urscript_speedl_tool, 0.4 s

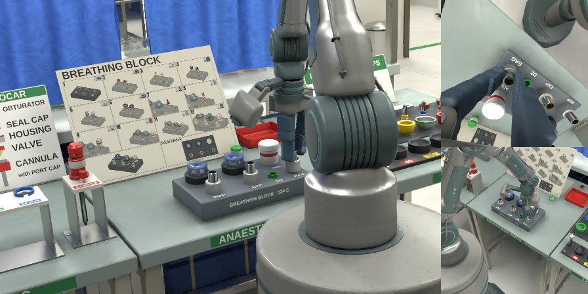R 117 582 1536, -3 100 -3, -68 -4 -73, 20. Base. Camera 673, -2 34 94, 100 6 0

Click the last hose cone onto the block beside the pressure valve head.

speedl(in_tool([-0.001, -0.002, 0.004, 0.00, 0.00, 0.00]), a=5)
rq_move(255)
set_base([0.000, 0.000, 0.000])
